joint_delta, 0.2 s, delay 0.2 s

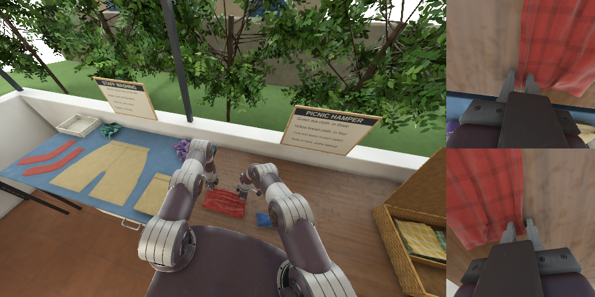R joints -26 81 16 62 1 21 -63, 459 6 13, 0 1 -100, 100 -3 0, 26. L joints 5 90 -9 87 1 11 -97, 470 222 13, 0 0 -100, -100 3 0, 26. Torso joints 883. Base. Head 15 48. Camera 20 21 957, 64 17 -75, 26 -97 0

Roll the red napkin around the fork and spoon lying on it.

R500502499498500502501495 L499502500497500502500496 B500500500
